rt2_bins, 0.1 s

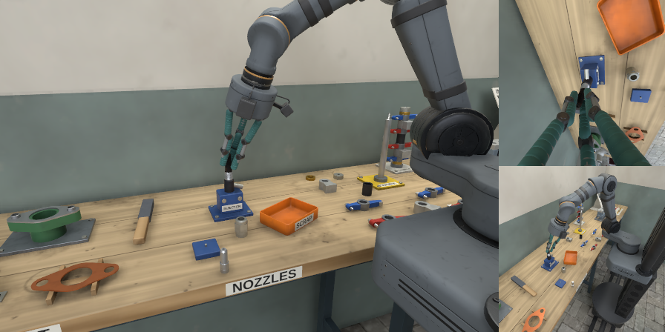R 495 302 141, 32 22 -92, -76 -52 -39, 16. Base. Camera -161 481 354, 90 -31 -32, -33 -94 -2

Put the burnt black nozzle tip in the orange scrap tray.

0 127 127 134 128 128 128 239 128 128 128
